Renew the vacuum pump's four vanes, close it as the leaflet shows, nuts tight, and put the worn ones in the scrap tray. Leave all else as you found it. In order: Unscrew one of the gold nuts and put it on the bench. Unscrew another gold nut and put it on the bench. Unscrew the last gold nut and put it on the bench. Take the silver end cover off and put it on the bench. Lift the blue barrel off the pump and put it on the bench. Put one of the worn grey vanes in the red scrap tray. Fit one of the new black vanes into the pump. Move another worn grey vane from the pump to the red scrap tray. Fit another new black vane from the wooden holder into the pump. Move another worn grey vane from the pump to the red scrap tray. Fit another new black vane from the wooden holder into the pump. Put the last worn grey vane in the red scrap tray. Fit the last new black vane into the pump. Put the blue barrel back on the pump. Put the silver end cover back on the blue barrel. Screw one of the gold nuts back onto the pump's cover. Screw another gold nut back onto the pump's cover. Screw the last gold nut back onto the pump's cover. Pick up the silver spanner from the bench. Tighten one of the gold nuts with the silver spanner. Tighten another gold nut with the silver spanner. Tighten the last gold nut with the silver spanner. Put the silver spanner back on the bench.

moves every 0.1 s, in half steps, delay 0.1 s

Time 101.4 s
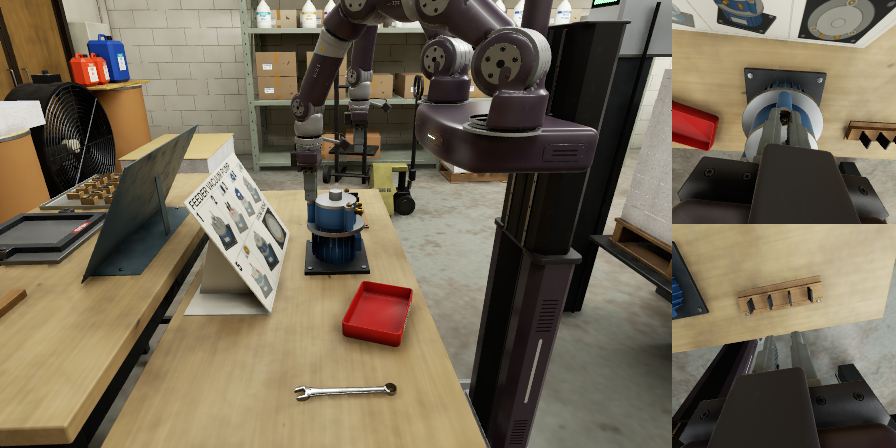C523 R519579578500600500497500600020e534454562 L483591499500600500498500600012e517478473

L502498496499392502500
L502498496499392502500
L502498496499392502500
L502498496499392502500
L502498496499392502500
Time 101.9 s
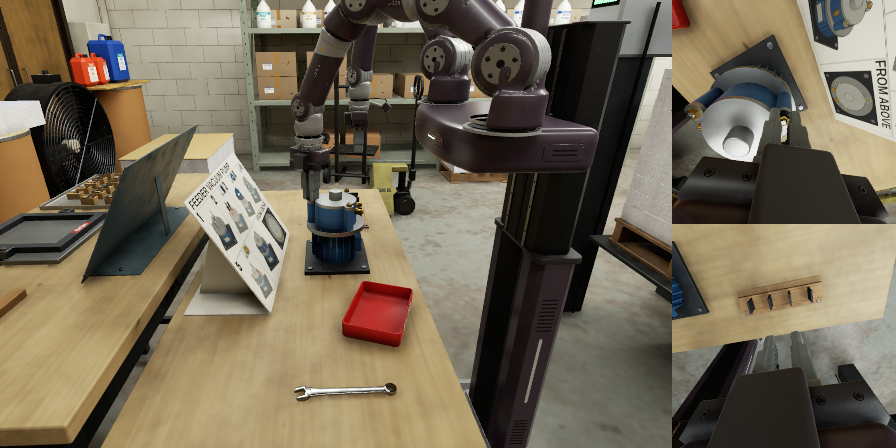C523 R519579578500600500497500600020e534454562 L483591499500600500408500540012e517478473

L502498496499390502500
L502498496499398502510
L502498496500438500508
L502498496500480500500
hold
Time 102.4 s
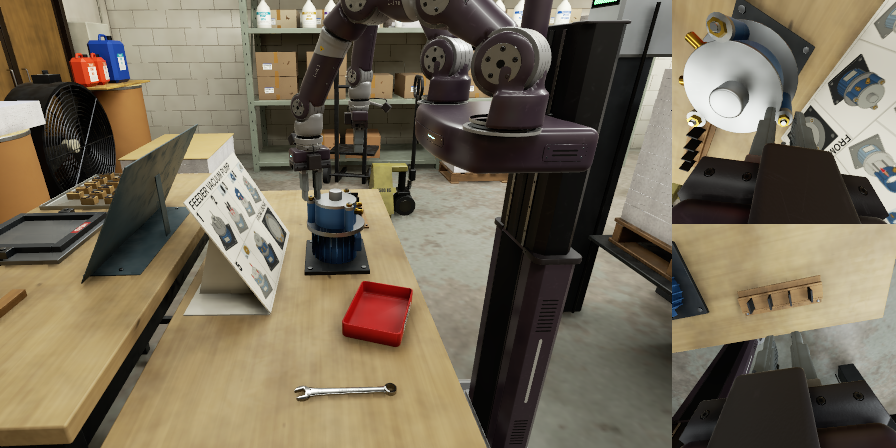C523 R519579578500600500497500600020e534454562 L483591499501600500407500463020e517478473

L503498499499508502500
L503498499500546500500
L503498499500584500500
L501498498502602501500
L501498498501606498500
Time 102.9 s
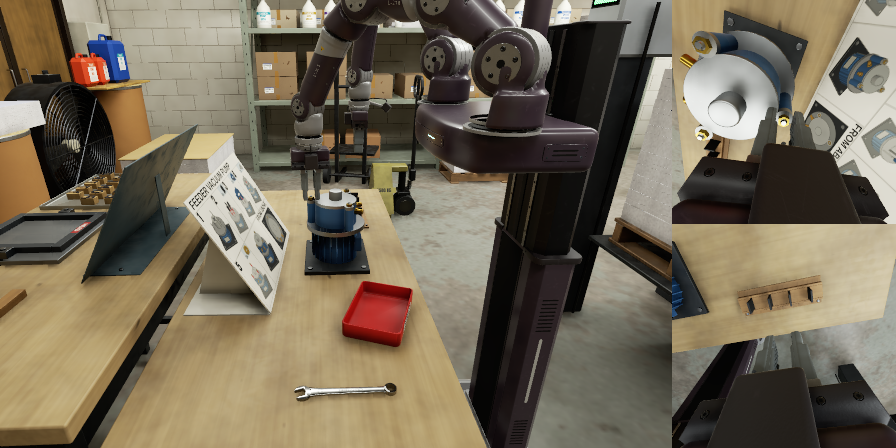C523 R519579578500600500497500600020e534454562 L483591499500600499400500494020e517478473

L502498496501606498500
L503498499500604500500
L503498499500604500500
L501498498501606498500
L502498496501604498500
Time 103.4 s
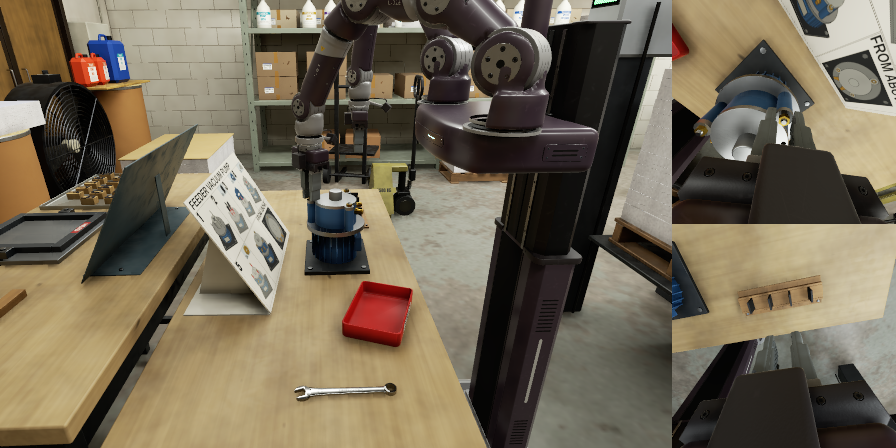C523 R519579578500600500497500600020e534454562 L483590499500600499442500581020e518478473

L502498496500604500500
L503498499500606500500
L503498499501606498500
L501498498501604498500
L502498496500604500500
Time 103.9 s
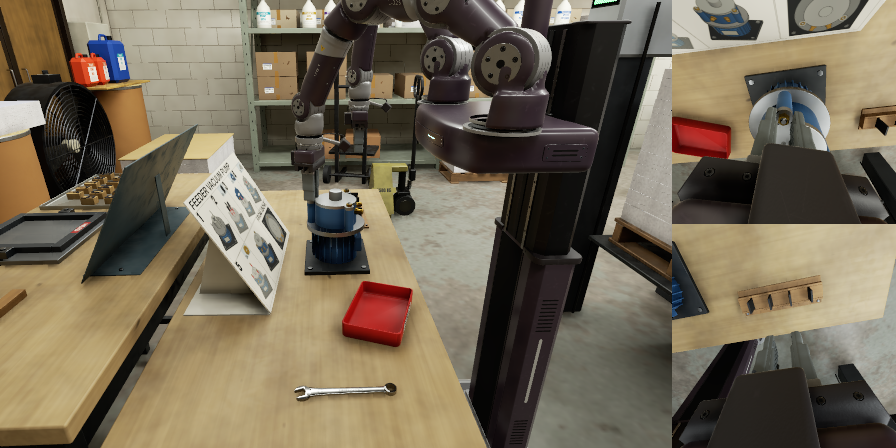C523 R519579578500600500497500600020e534454562 L483590499500600500538500593020e518478473

L504500497500604500500
L503498499500606500500
L501498498501606498500
L501498498501604498500
L501498498500604500500
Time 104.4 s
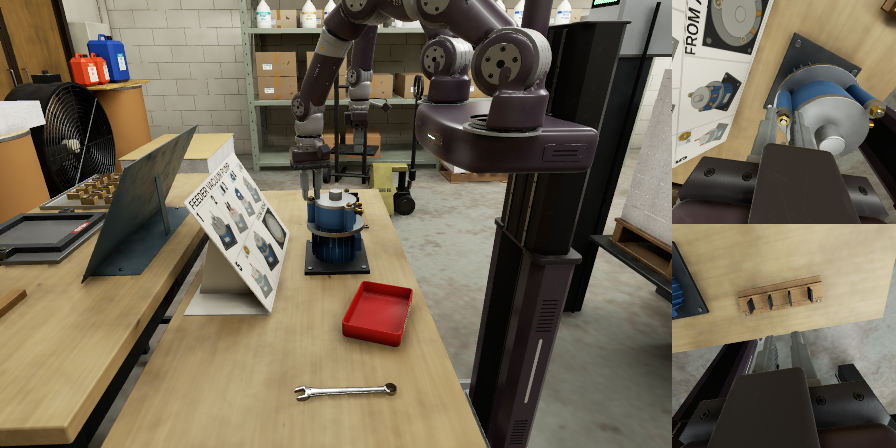C523 R519579578500600500497500600020e534454562 L483590499500600500598500518020e517478473

L503498499500604500500
L504498497500606500500
Re500500500 L504498497502606501500e494496504
L501498498503604499500
L501500498501604498500
